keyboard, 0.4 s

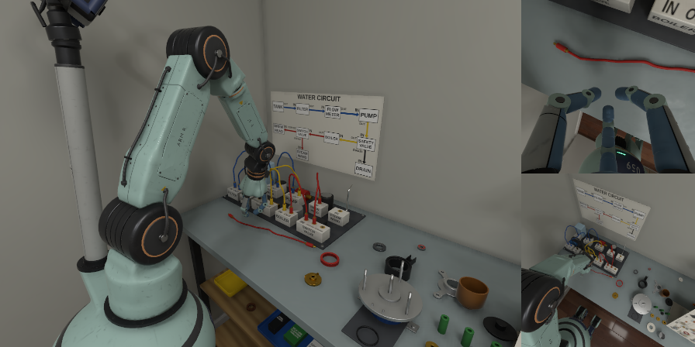R -65 489 860, -20 96 18, 49 25 -83, 24, tips 0 -20 146, 17 10 147, -17 10 147. Base. Camera 590, -2 38 93, 100 5 0

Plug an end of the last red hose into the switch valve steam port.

> d27 r1 s21 i4 q33 l7 x6 thumb 0 5 -1 index -5 -4 -2 middle 5 -4 -2
